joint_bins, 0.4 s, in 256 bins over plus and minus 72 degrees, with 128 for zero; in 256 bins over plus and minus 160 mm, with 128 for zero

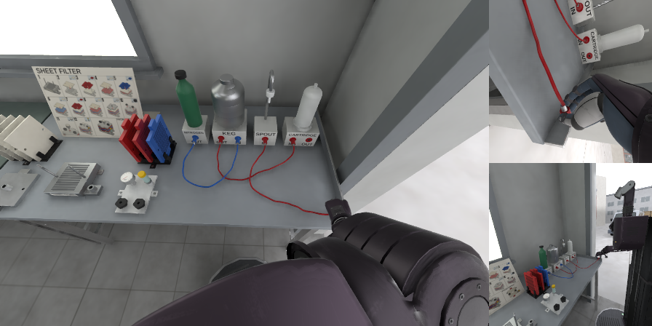R joints -53 13 23 131 -11 -46 13, 185 -391 870, -5 -49 -87, 97 -22 6, 10, tips 13 25 105, 20 46 105, 5 47 105, -8 36 47, -18 35 43. Torso joints 775. Base. Head -22 56. Camera 113 -29 1484, 52 -21 -83, -38 -93 0

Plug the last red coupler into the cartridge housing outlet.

128 159 127 128 149 121 117 0 127 123 130 129 130 129 128 130 129 128 128 128 128 128 128 128 128 128 128 128 128
